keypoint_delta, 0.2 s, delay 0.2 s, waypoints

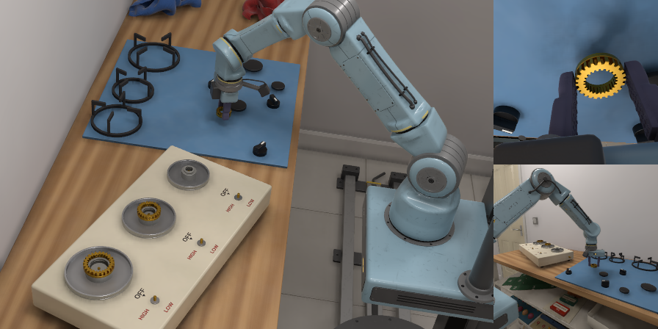R 58 1203 1645, -2 100 0, -23 -1 97, 39. Base. Camera 1252, 6 64 77, 100 -9 0

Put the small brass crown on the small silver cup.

R479458413499500504501500495 B500500500
